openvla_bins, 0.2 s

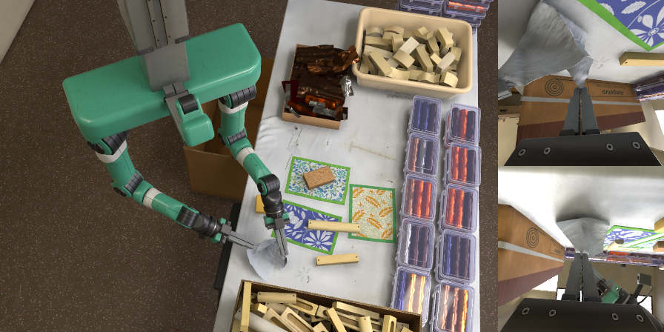R 5 272 1839, 85 42 31, 25 -85 46, 2. L 121 295 1827, 23 95 20, 96 -25 14, 2. Base. Camera 1845, 0 -48 -88

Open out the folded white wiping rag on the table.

127 112 121 126 131 121 12 136 113 122 117 119 107 14 128 128 128
